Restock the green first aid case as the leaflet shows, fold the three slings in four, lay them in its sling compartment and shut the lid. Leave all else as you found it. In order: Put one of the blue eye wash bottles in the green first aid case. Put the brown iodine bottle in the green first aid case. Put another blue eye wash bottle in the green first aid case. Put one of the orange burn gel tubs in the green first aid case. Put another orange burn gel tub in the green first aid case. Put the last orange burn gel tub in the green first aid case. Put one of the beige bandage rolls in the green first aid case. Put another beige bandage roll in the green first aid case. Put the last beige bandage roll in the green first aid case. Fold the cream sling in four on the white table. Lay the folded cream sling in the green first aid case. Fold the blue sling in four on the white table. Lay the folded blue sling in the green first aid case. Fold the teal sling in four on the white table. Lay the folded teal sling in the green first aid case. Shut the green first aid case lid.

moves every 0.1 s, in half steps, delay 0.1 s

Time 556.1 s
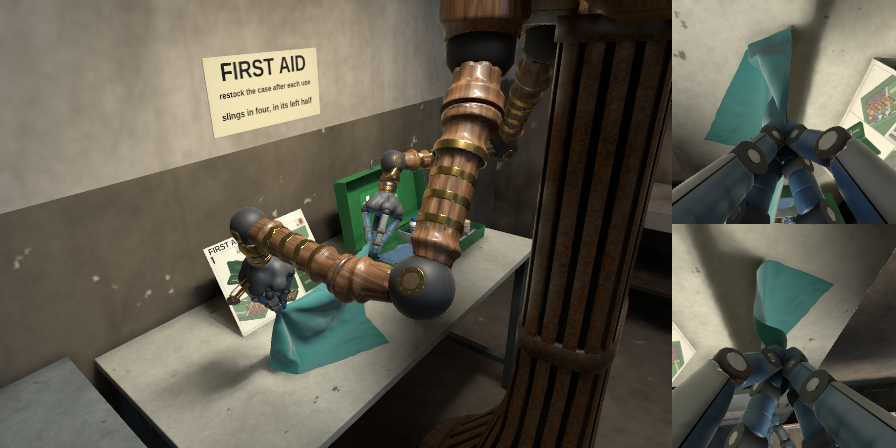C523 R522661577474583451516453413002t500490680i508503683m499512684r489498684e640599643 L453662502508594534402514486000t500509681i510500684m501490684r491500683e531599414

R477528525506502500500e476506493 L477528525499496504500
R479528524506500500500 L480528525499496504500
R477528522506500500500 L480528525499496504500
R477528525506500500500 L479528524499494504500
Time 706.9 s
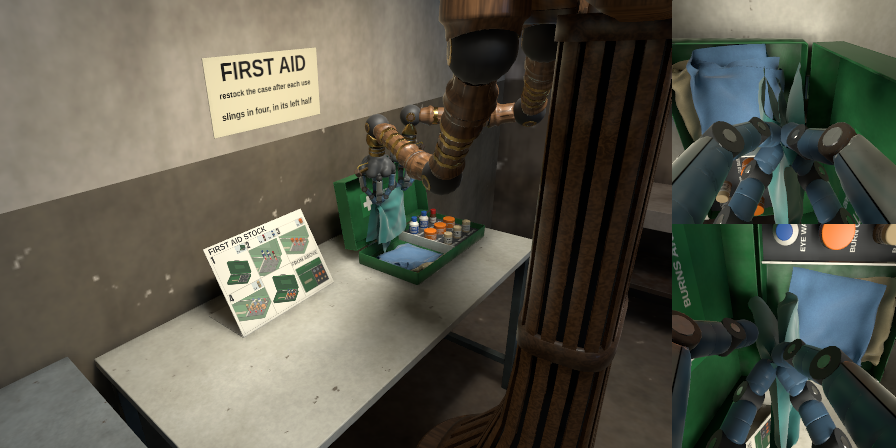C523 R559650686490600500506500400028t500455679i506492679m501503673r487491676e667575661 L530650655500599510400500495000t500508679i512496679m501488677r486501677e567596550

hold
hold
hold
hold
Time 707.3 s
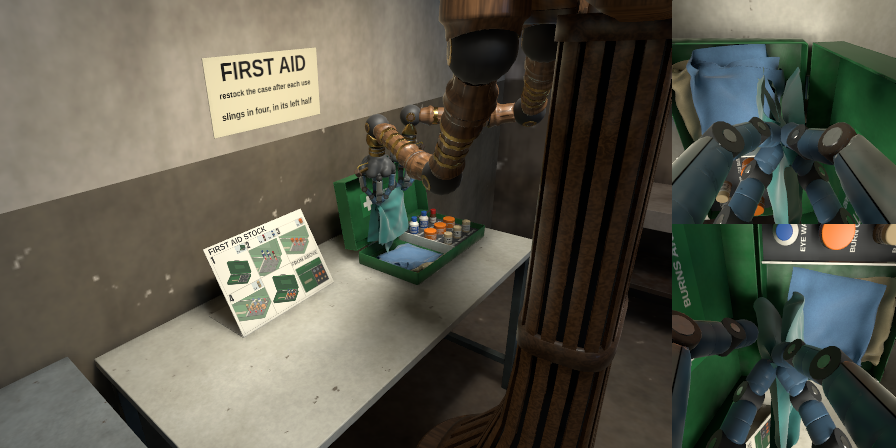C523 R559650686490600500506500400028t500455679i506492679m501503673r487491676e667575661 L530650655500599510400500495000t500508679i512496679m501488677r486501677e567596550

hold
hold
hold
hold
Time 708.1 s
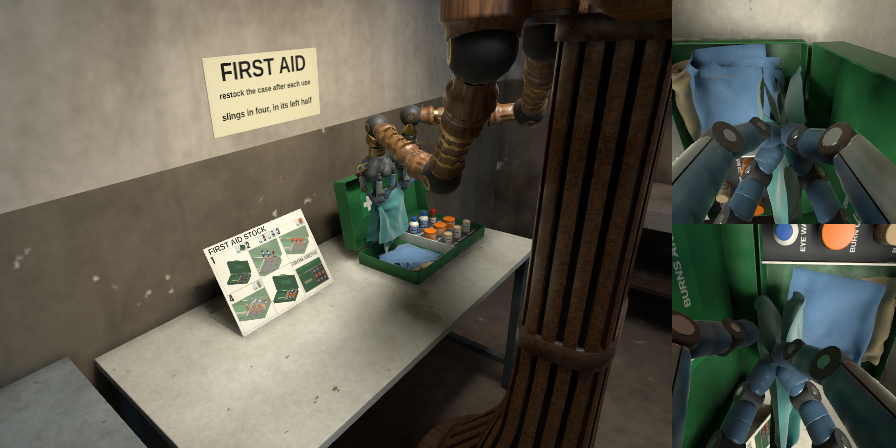C523 R559650686490600500506500400028t500455679i506492679m501503673r487491676e667575661 L530650655500599510400500495000t500508679i512496679m501488677r486501677e567596550

hold
hold
hold
hold
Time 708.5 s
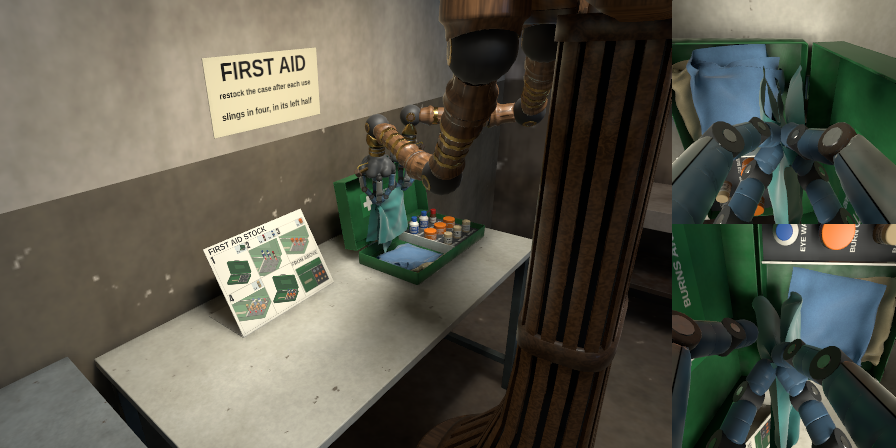C523 R559650686490600500506500400028t500455679i506492679m501503673r487491676e667575661 L530650655500599510400500495000t500508679i512496679m501488677r486501677e567596550

hold
hold
hold
hold
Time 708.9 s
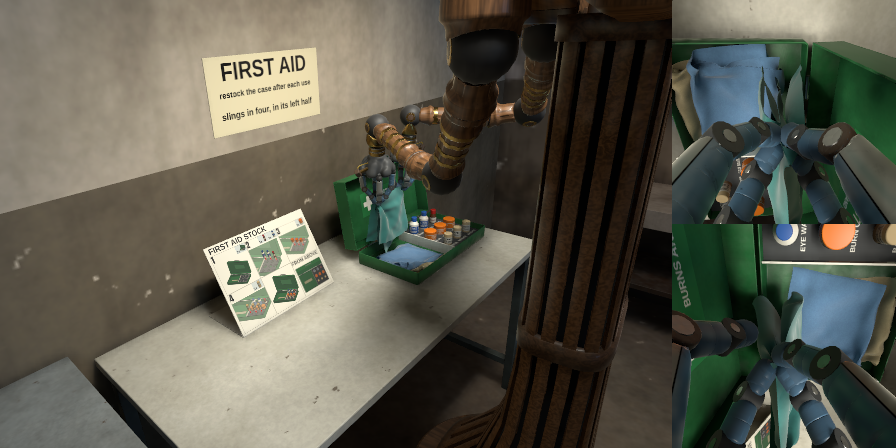C523 R559650686490600500506500400028t500455679i506492679m501503673r487491676e667575661 L530650655500599510400500495000t500508679i512496679m501488677r486501677e567596550

hold
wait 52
R499500499501500501500 L499500499
R497502500503500503500 L494502500503500503500
R493506504504500504500 L491506503506500506500
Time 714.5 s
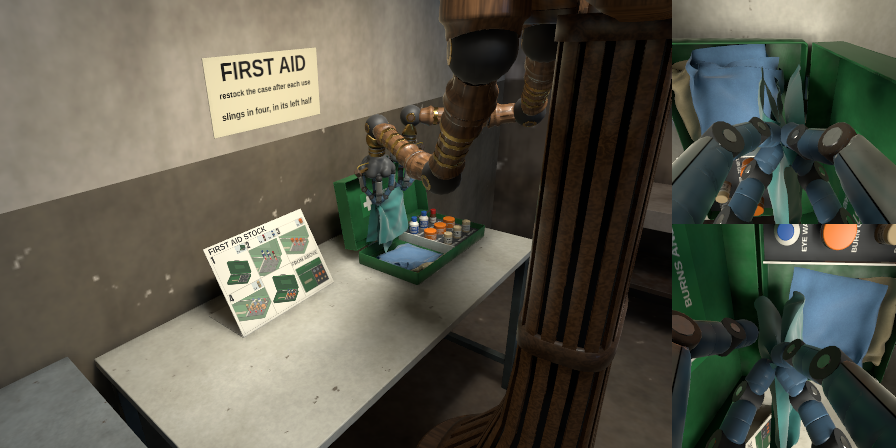C523 R558650686490599500506501400028t500455679i506492678m500503673r487490676e667575661 L530650655499599511400500495000t500508679i512496679m501488677r486501677e567596550

R487510507507500507500 L490510504507500507500
R486514508508500509500 L486514506507500507500
R489518508508500509500 L487518504507500507500
R494522506506500506500 L491524503506500506500
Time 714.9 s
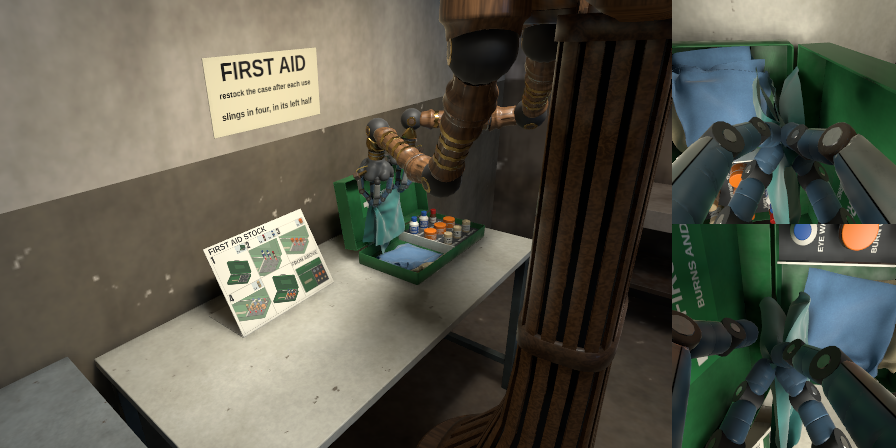C523 R555653689485599505505506400028t500455679i506492678m500503673r487490676e667577659 L527653657494599515400495495000t500508679i512496679m501488677r486501677e567597548

R497526500504500504500 L497526500504500504500
R500528497 L500526497504498504500
R503528494503500503500 L503528494
R506528494 L504530493
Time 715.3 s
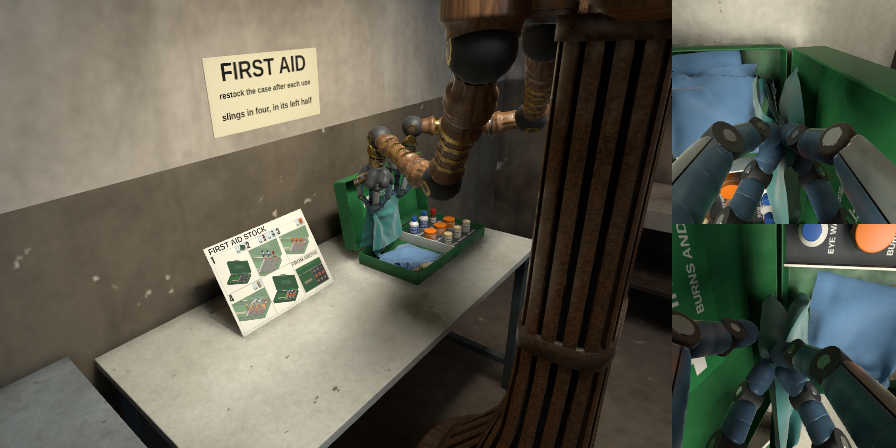C523 R555659689482598507505508400028t500455679i506492678m500503673r487490676e667580656 L526659658491598517400492494000t500508679i512496679m501488677r486501677e567599546

R509528492 L506528489
R509526489 L507526487
R510524487 L510526487
R513524485 L513524485500502500500
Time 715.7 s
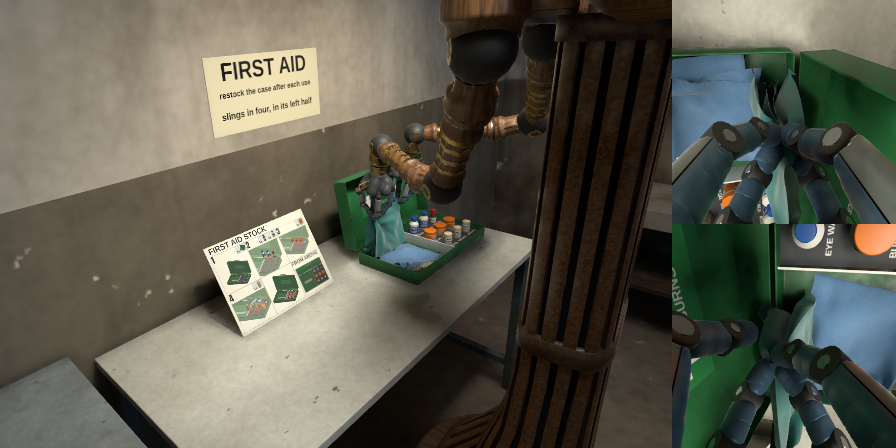C523 R556666688481598508506509401028t500455679i506492678m500503673r487490676e669583654 L528666656491598518401492494000t500508679i512496679m501488677r486501677e567601544

R516522485 L516522482
R517520483499500499500 L517522483500500500500
R516520482 L517520483
R517520483 L517520480499500499500e510506493
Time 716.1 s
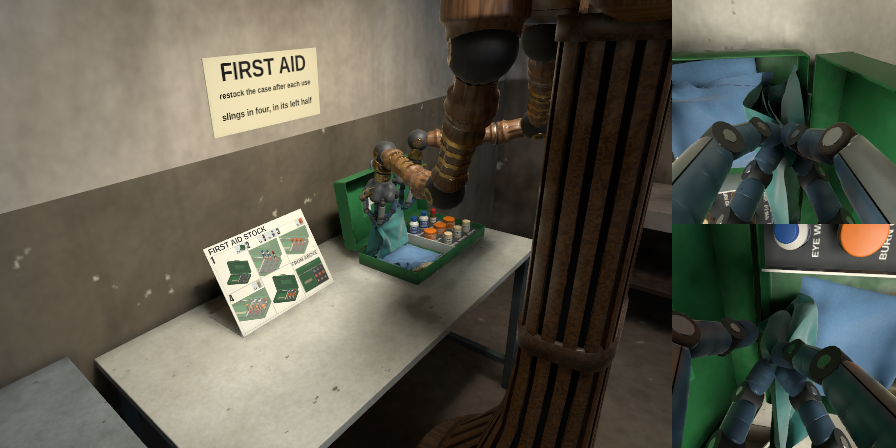C523 R559671685482598507506509401028t500455679i506492678m500503673r487490676e671585651 L531671654491598518401492494000t500508679i512496679m501488677r486501677e568603541

R517520480 L517520480e511506494
R517520480 L519518482
R519518482499500499500 L519518482
R520518480 L517520480499500499500
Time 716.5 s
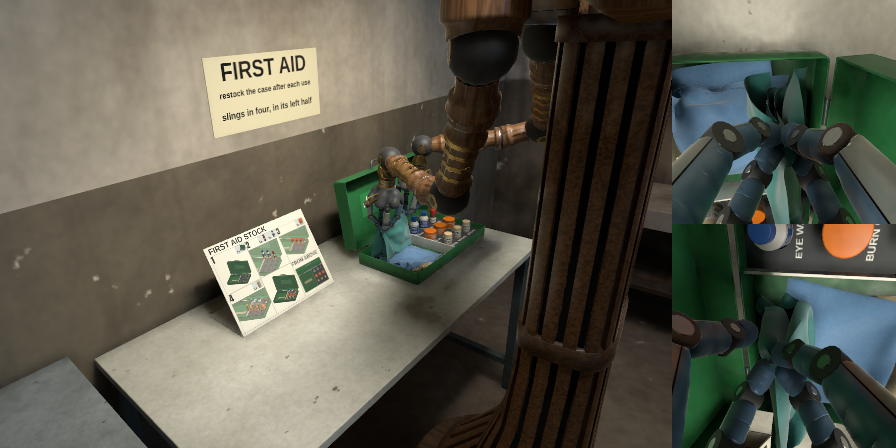C523 R563676682482598507505508400028t500455679i506492678m500503673r487490676e674587647 L535676650492598517400492494000t500508679i512496679m501488677r486501677e570606537

R519518482 L517520480
R519518482499502499500 L519518479
R519516479 L519516479499500499500
R520518478500500497500 L519518479
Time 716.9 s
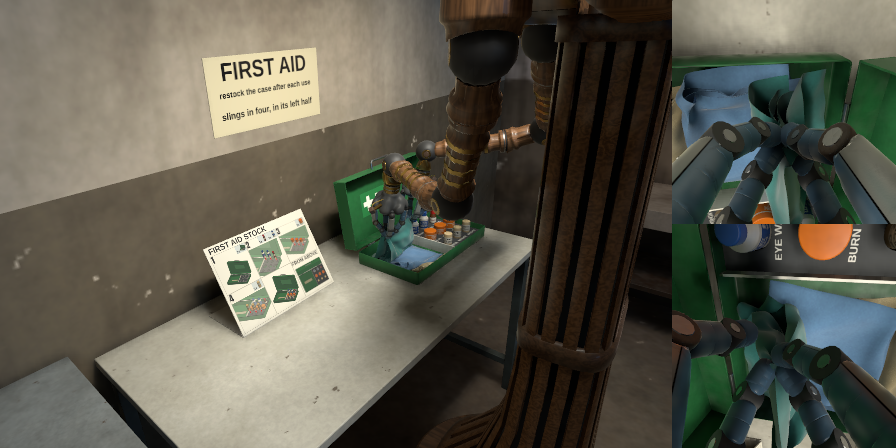C523 R567681679483598506505507400028t500455679i506492678m500503673r487490676e677589645 L539681646492598516400493494000t500508679i512496679m501488677r486501677e571608534

R520518480 L519516479499500499500
R519518482499500499500 L519518479
R519516482 L520518480499500499500
R519516479499500499500 L520518480
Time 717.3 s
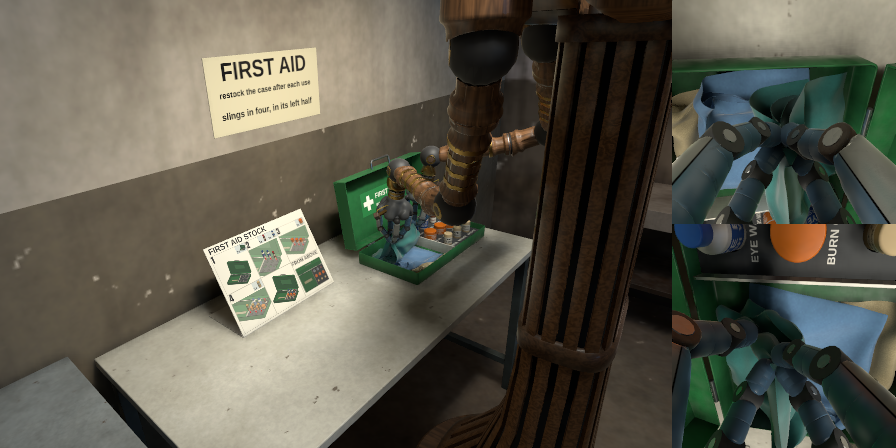C523 R572686674484599506505506400028t500455679i506492678m500503673r487490676e680590642 L543686642493599515400494494000t500508679i512496679m501488677r486501677e572610530

R520516480 L517516480500500497500
R520516480499500499500 L519516479
R519516479497500497500 L519516479499502499500
R520516480 L519516479
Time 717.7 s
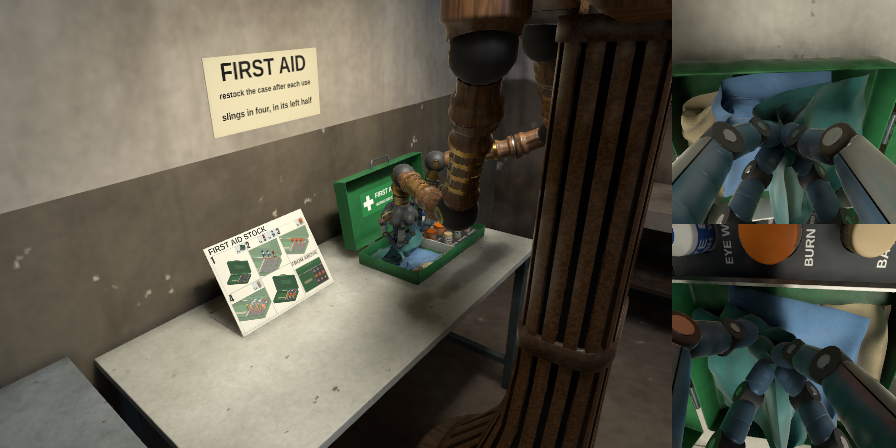C523 R576690670485599505505505400028t500455679i506492678m500503673r487490676e683590639 L548690638494599514400495495000t500508679i512496679m501488677r486501677e573612526

R521516479499500499500 L519516479499500499500
R520514480 L521516479
R520514480499500499500e507488507 L521516479499500499500
R521514479e506476523 L519516479497500497500
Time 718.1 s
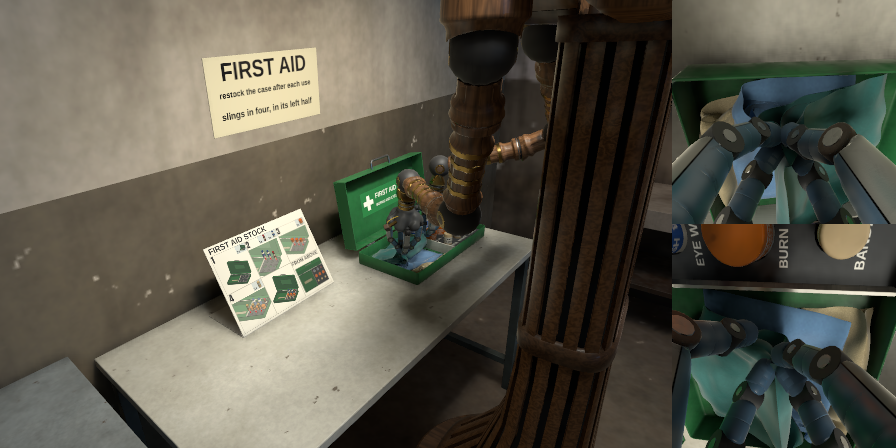C523 R581694666486599503505504400028t500455679i506492678m500503673r487490676e685591637 L552694634495599513400496495000t500508679i512496679m501488677r486501677e573614522

R520516478499500499500e507482516 L519516479
R520514480 L520514478499500499500
R520512480499500499500e507486510 L521512479
R523512478e504476524 L521512479499500499500
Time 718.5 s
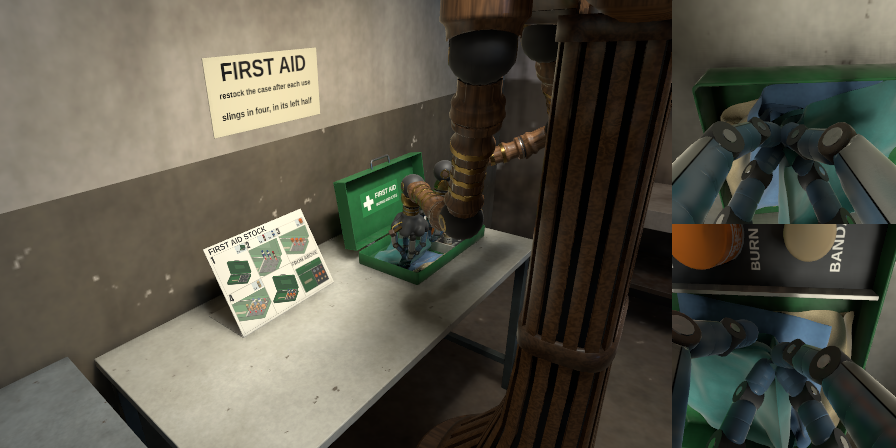C523 R585697662487599503505503400028t500455679i506492678m500503673r487490676e688587639 L557697630497599512400497495000t500508679i512496679m501488677r486501677e574615519

R521512479499500499500 L521514476
R520510480497500497500 L519510479500500497500
R517508483 L516508482
R513504487 L511506486499500499500
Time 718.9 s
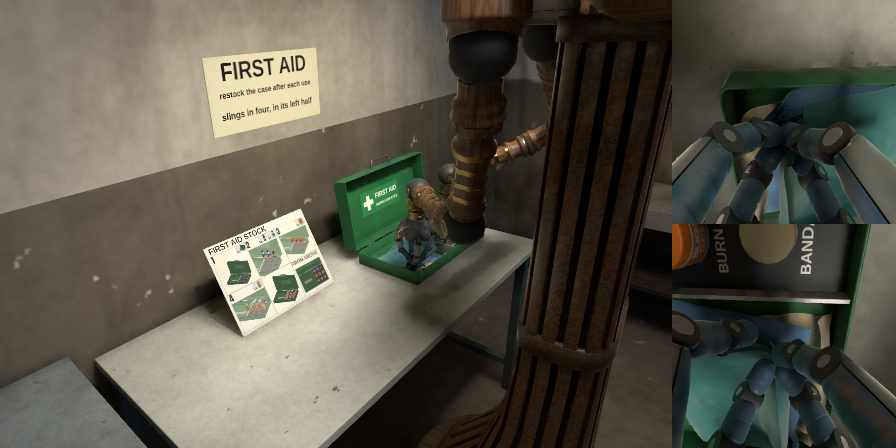C523 R590700658489599501505502400028t500455679i506492678m500503673r487490676e689584641 L561700626498599512400498495000t500508679i512496679m501488677r486501677e574617515

R509502492 L507502490
hold
hold
R500498497
hold
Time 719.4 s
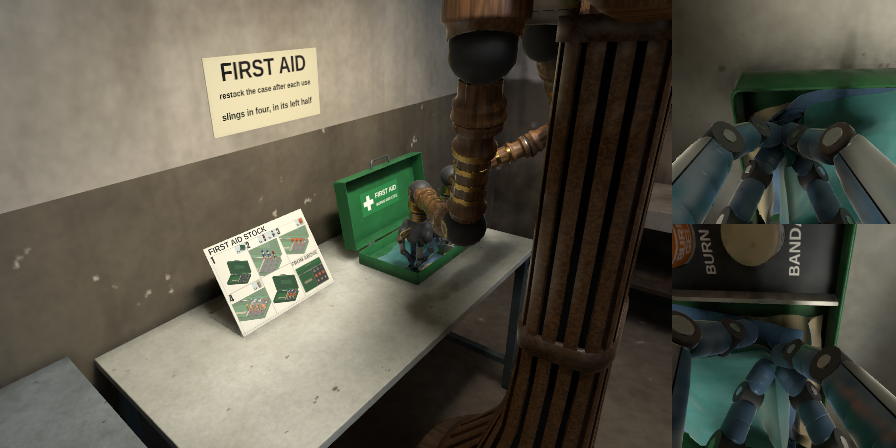C523 R591701657489599501505502400028t500455679i506492678m500503673r487490676e691584640 L563701625498599511400499495000t500508679i512496679m501488677r486501677e574617514

hold
hold
hold
L499498496
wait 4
Rt500512499i500507492m500517502r490511500 Lt500478485i468504477m499527480r527499481
Rt500511500i536506499m500540506r473513503 Lt500493493i485504488m499512490r512499491
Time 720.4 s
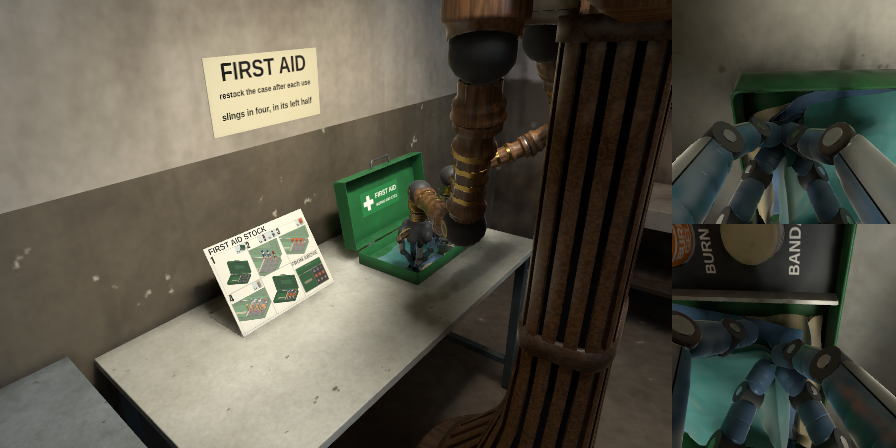C523 R591701657489599501505502400028t500455679i506492678m500503673r487490676e691584640 L562701625498599511400499495000t500508679i512496679m501488677r486501677e574617514

R500496500499500499500i541507498m500543506r470514503 L499496496499500499500t500514500i509504497m499490499r491499499
R499494499i533505504m500526505r480504503 L499496499t500519499i522503500m499479502r481499502
R497494500499500499500i508503503m500503502r497498501 L497496500499500499500t500526502i525502502m500475504r479499504
R497494500497500497500i495501503m500493501r505496501 L497494500499500499500t500517501i518500503m500483503r485500503
